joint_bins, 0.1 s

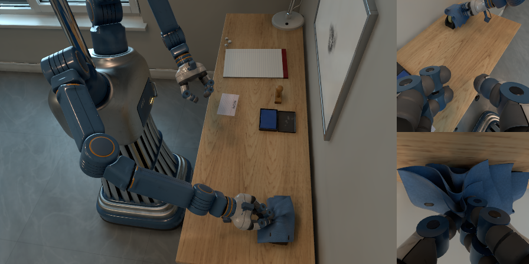R joints 60 82 54 61 -35 3 -140, 685 -453 873, 87 7 -49, -6 100 3, 0, tips 0 -7 117, 16 9 120, -16 3 117. L joints -47 45 -28 131 -37 -39 104, 438 -97 1031, 49 -62 -62, -78 -62 0, 26, tips 0 25 116, 15 -23 117, -15 -23 117. Torso joints 256. Camera 633 -872 1811, -17 60 -78, 98 17 -9

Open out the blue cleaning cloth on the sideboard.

127 121 122 134 131 126 133 0 128 129 127 128 126 127 128 127 127 128 128 128 128 128 128 128 58 128 128 128 128 128 128 128 128 128 128
